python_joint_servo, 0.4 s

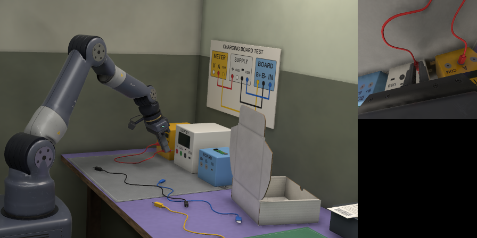R joints -26 42 73 -16 44 36, 617 226 872, 42 -1 -91, 1 100 0, 11. Torso joints 394. Base. Camera -301 -1530 1369, 47 86 -19, 88 -47 6
arm.servo_j([-0.458, 0.730, 1.267, -0.283, 0.769, 0.633])
arm.gripper.move(0.011)
torso.move(0.394)
base.move(0.000, 0.000, 0.000)

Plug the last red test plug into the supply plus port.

arm.servo_j([-0.443, 0.773, 1.206, -0.270, 0.780, 0.607])
arm.gripper.move(0.000)
